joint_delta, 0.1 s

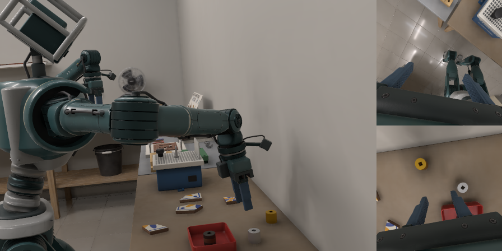R joints 98 79 -107 107 -98 74 -135, 430 -416 81, 14 -4 -99, -26 -96 0, 51. L joints 114 82 -75 135 -58 114 -120, 252 308 285, 0 0 -100, 0 -100 0, 110. Torso joints 376. Base. Camera -93 -1206 422, 43 89 -14, 89 -45 -8

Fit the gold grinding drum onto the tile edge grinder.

R483424502429477461561500 L500500501499501501500500 B500500500
